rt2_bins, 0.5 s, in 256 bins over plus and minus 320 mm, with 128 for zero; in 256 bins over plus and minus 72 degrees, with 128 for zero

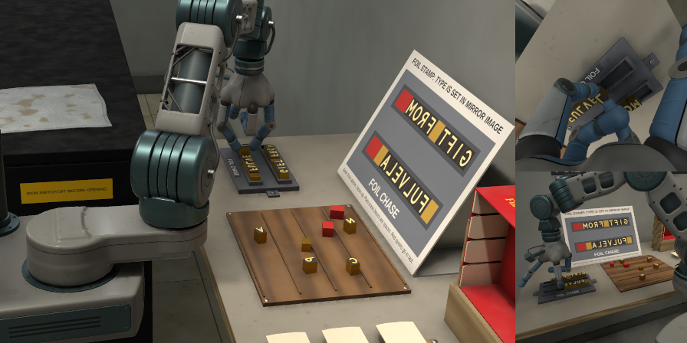R 455 374 49, -1 0 -100, 100 -5 -1, 15, tips 0 -18 158, 125 0 136, 0 16 158, 24 0 98. Base. Camera -18 -1222 758, 27 87 -42, 96 -28 5

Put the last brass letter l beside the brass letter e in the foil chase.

0 128 128 126 128 128 128 254 128 128 128 128 128 128 128 128 128 128 128 128 128 128 128
